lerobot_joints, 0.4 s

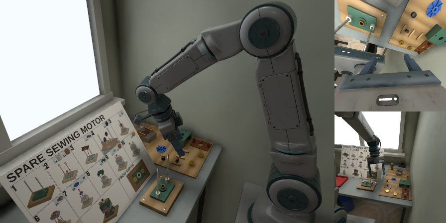R joints 2 15 -2 115 -13 73 -24, 398 -73 153, -40 -19 -90, 44 -90 0, 80. Torso joints 446. Base. Camera 173 511 626, 37 -79 -48, -90 -43 1
{"j1.pos": 2.5, "j2.pos": 15.4, "j3.pos": -1.8, "j4.pos": 115.3, "j5.pos": -12.8, "j6.pos": 72.7, "j7.pos": -24.2, "grip.pos": 73, "t1.pos": 446.3, "forward.pos": 0.0, "left.pos": 0.0, "turn_left.pos": 0.0}

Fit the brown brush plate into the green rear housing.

{"j1.pos": 9.7, "j2.pos": 16.2, "j3.pos": -4.0, "j4.pos": 122.9, "j5.pos": -29.3, "j6.pos": 55.4, "j7.pos": -48.4, "grip.pos": 79, "t1.pos": 446.3, "forward.pos": 0.0, "left.pos": 0.0, "turn_left.pos": 0.0}
